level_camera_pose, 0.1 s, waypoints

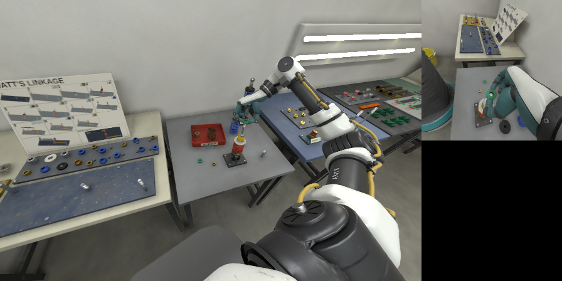R 151 373 446, -9 90 -42, -97 0 22, 14, tips 17 21 106, 19 57 108, 7 44 66, -10 42 59, -21 40 54. Base. Head -32 43. Camera 636, 3 74 68, 100 -4 0
R538593362491590458403500522014t500500500i500500500m500500500r500500500l500500500 B500500500 E500500

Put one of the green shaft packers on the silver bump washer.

R538594362491590458403500522013t499501500i501497498 E501500
